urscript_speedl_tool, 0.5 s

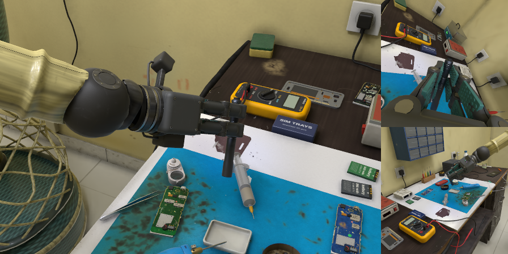R 61 395 540, 78 43 44, 61 -39 -70, 16. Camera 570, 0 60 80, 100 0 0

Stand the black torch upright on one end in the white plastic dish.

speedl(in_tool([-0.050, 0.031, -0.059, -0.36, 0.25, 0.38]), a=5)
rq_move(255)
